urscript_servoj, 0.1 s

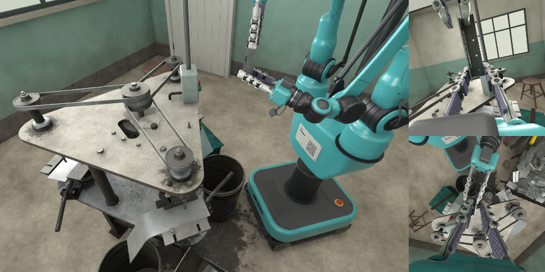R joints -24 13 65 0 90 -119, 463 16 1207, 0 0 -100, 60 80 0, 19. L joints -3 6 158 112 43 -107, 466 -6 1093, 69 -67 26, -69 -72 0, 31. Torso joints 32. Camera 774 646 1458, -18 -71 -68, -97 24 0
servoj([-0.4226, 0.2215, 1.1259, -0.0002, 1.5718, -2.0714]) # right
rq_move(214) # right
servoj([-0.0517, 0.0994, 2.7591, 1.9635, 0.7553, -1.8698]) # left
rq_move(186) # left
set_torso([0.032])

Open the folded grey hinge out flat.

servoj([-0.4248, 0.2162, 1.1291, -0.0055, 1.5661, -2.0694]) # right
rq_move(255) # right
servoj([-0.0520, 0.0988, 2.7585, 1.9641, 0.7553, -1.8707]) # left
rq_move(207) # left
